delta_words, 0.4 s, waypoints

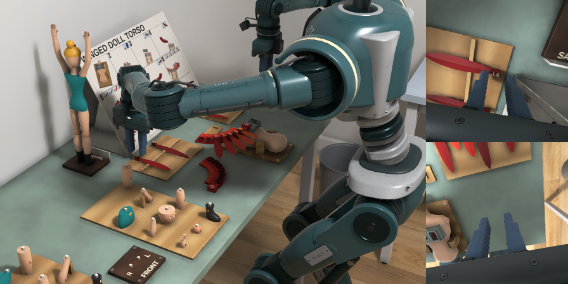R 160 770 1712, 0 100 0, 48 0 88, 22. L -198 872 1451, 1 100 0, -87 0 49, 26. Base. Camera 909, 0 50 86, 100 -1 0

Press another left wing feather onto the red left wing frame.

R right 0 tipnear 1 cw 1 L down 5 near 2 tipaway 0 B500500500
